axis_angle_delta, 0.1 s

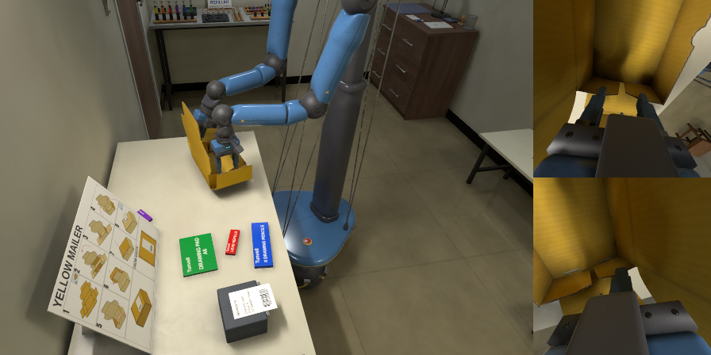R 520 -118 87, 43 0 -90, 90 0 43, 0. L 482 104 85, 0 0 -100, -100 0 0, 56. Base. Camera 841 1096 929, -36 -67 -65, -89 46 2

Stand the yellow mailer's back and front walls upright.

right position: 0.2 0.0 -0.6; rotation: 0.11 0.96 0.25 0.4
left position: 0.2 -0.1 -0.5; rotation: -0.55 -0.71 0.43 0.2; gripper: 5.7
